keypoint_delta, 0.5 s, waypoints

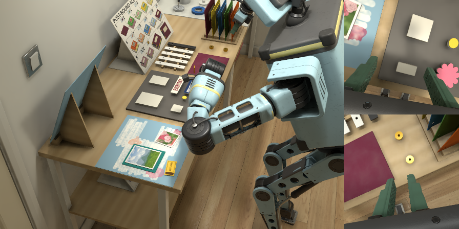R 290 999 1744, -31 93 20, 52 -1 85, 20. L 80 1072 1268, -31 94 11, 27 -3 96, 76. Base. Camera 1144, -1 66 75, 100 1 0

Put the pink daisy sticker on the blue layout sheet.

R500500500500500500500500500 L540506595504501500494498502 B500500500
